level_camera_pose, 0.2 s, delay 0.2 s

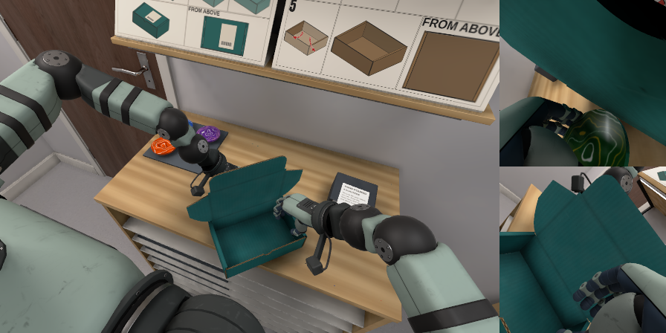R 96 504 274, -12 98 13, -61 -18 77, 33, tips 12 16 104, 18 62 105, 4 62 105, -11 63 102. L -22 573 395, -1 100 -4, -99 -2 -14, 81, tips 12 13 102, 17 -90 104, 3 -89 105, -10 -86 102. Base. Camera 645, 2 75 66, 100 -2 0
R524626318488598513439482577033t500500500i500500500m500500500r500500500 L494643349499600496401498486081t500500500i500500500m500500500r500500500 B500500500

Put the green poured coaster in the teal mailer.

R524626319488599512431483571047t500494500i500506500m500506500r500506500 L489636354499600495401498486074t500490503i500505502m500502500r501501500
